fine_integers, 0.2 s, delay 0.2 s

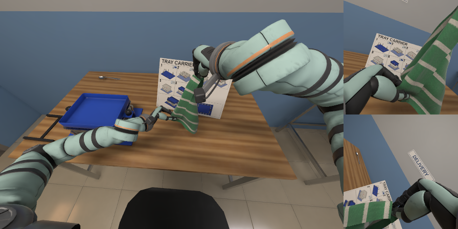R 458 -48 391, 50 0 -86, 78 42 45, 0, tips 12 27 104, 17 38 104, 3 36 104. L 436 19 195, 12 -87 -47, -99 -14 0, 0, tips 11 -32 106, 19 -41 105, 5 -42 105. Base. Head 4 44. Camera 140 6 581, 62 5 -78, 7 -100 -1
45834,-4790,39119,14345,22515,3843,0,1241,2696,10439,1722,3770,10395,334,3584,10438,43617,1873,19480,16867,-14611,10097,0,1108,-3197,10561,1922,-4079,10512,450,-4244,10534,0,0,0,705,7692

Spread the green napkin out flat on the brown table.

46007,-4865,38999,14417,22492,3874,0,1424,4653,9738,1608,2630,9838,409,3163,10156,43766,1952,19543,16920,-14698,10079,0,1469,-5656,9573,1538,-2625,9824,386,-3638,10224,-2,0,-1,676,7687
